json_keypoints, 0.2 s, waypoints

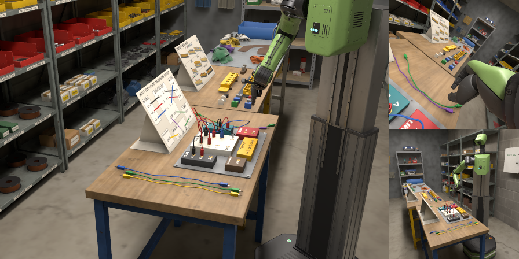R 13 -418 960, -9 -20 -98, -66 -72 21, 5, tips 15 32 125, 16 61 125, 6 43 74, -10 40 66. Base. Camera 1471 997 1676, -57 -72 -40, -79 61 1
{"arm": {"points": [23.4, -394.7, 1077.1, 20.6, -409.4, 957.4, 4.4, -427.0, 962.4], "thumb": [14.9, 32.5, 124.7], "index": [15.7, 60.6, 125.5], "middle": [6.0, 43.4, 74.3], "ring": [-9.7, 40.0, 65.7]}, "base": [0.0, 0.0, 0.000]}

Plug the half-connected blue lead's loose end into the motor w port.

{"arm": {"points": [45.6, -398.5, 1083.1, 46.7, -410.5, 963.0, 31.7, -429.6, 967.3], "thumb": [14.9, 32.9, 124.8], "index": [15.6, 61.2, 125.6], "middle": [6.0, 43.2, 74.0], "ring": [-9.7, 39.9, 65.7]}}
